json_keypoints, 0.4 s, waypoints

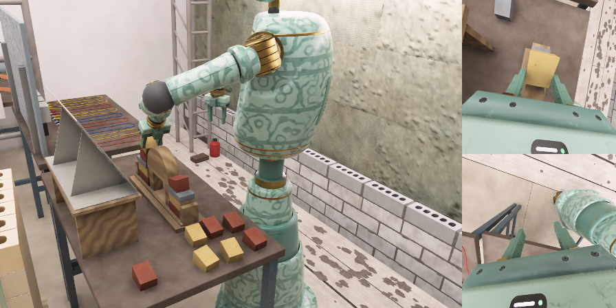R 296 -332 181, -1 0 -100, -96 27 1, 59. L 470 55 201, 36 -37 -86, -72 -70 0, 50. Base. Camera -108 1388 800, 17 -90 -41, -98 -20 2
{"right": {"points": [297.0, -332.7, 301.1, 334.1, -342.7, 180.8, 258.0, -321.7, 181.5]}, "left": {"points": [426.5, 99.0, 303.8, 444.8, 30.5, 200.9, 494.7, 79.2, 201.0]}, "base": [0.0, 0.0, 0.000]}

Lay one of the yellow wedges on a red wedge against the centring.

{"right": {"points": [296.8, -332.6, 301.2, 333.9, -342.5, 180.9, 257.8, -321.5, 181.6]}, "left": {"points": [421.2, 104.7, 295.6, 443.6, 37.5, 193.8, 488.0, 81.7, 193.7]}, "base": [0.0, 0.1, 0.000]}
